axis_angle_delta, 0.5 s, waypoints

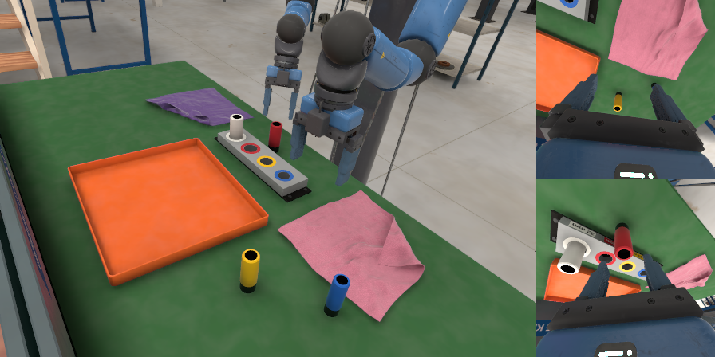R 286 -75 126, 28 20 -94, -56 83 0, 61. L 527 223 215, 0 0 -100, 0 100 0, 94. Base. Camera 1006 490 569, -63 -50 -60, -68 73 10

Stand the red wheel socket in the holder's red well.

right position: 0.4 0.1 -5.4
left position: 0.0 0.0 0.0
base: 0.0 0.0 0.0
